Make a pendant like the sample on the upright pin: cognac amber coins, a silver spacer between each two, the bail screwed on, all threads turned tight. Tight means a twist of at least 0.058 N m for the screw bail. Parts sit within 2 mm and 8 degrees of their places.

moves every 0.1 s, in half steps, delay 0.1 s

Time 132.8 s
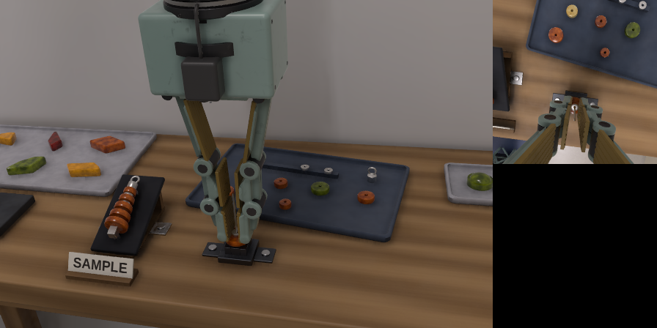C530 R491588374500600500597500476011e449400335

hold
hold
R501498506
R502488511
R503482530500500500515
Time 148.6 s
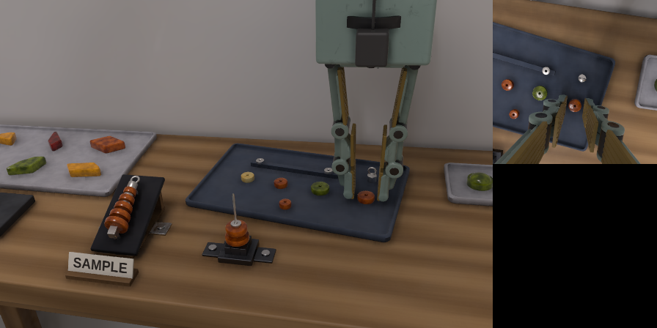C530 R532592396500600500597500476029e468423343

hold
hold
hold
R500500500500500500489
hold
hold
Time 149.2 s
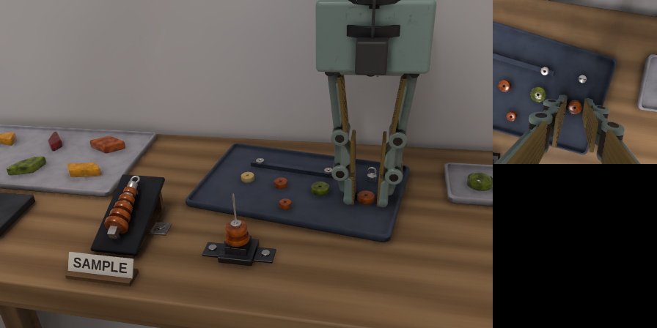C530 R532593396500600500597500476025e468424344

hold
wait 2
R500486500
R497470498
R481448489
R463438480
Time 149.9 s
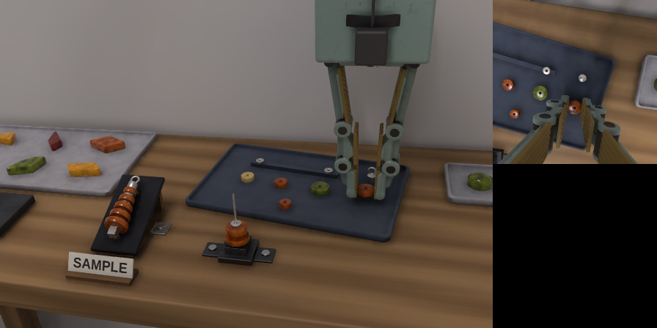C530 R532589396500600500597500476021e467422343

R438438467
R419450458
R408458453
R407456451
R409460451
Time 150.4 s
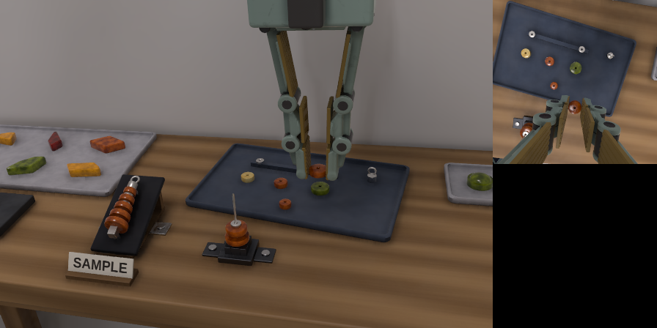C530 R513575386502600502597498476021e454404335

R409466451
R419480458
R432496465
R455512477
R475518487
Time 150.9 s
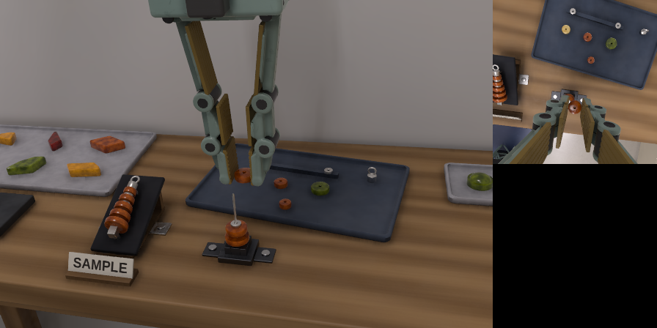C530 R493570375502600501597499476021e441390328

R492514497
hold
hold
hold
R500502500
R500506500
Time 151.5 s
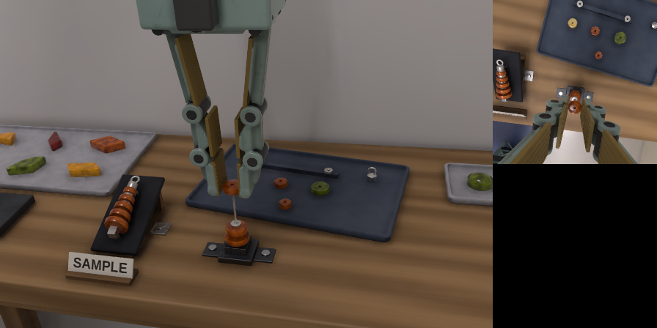C530 R491572374500600500597500476021e441391329

R500510500
R500512500
R500520500
R500528500
R500536500
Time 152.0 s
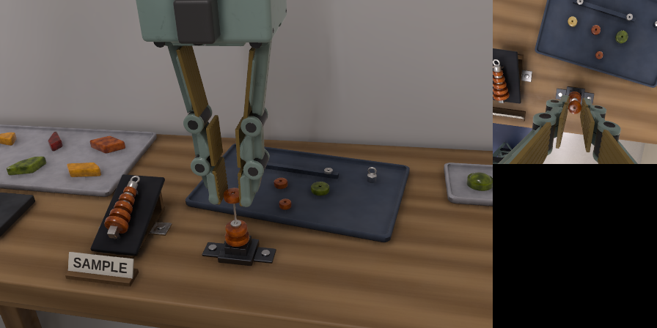C530 R491576374500600500597500476021e443392330

R500538500
R500530500
R500520500
hold
R500504500
